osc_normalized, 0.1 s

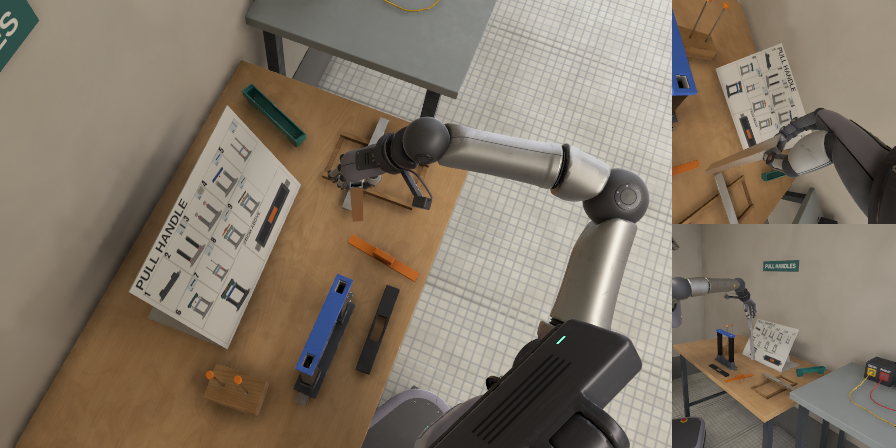R 519 -137 357, 13 -9 -99, 58 82 0, 23, tips 17 24 104, 18 55 105, 5 65 106, -8 34 55. Base. Camera 166 187 1349, 29 -23 -93, -60 -80 1

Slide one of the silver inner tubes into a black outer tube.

[-0.058, 0.135, 0.077, 0.005, 0.001, 0.139, 0.80, 0.000, 0.000, 0.000, 0.000, 0.000, 0.000, 0.000, 0.000, 0.000, 0.000, 0.000, 0.000, 0.000, 0.000, 0.000]
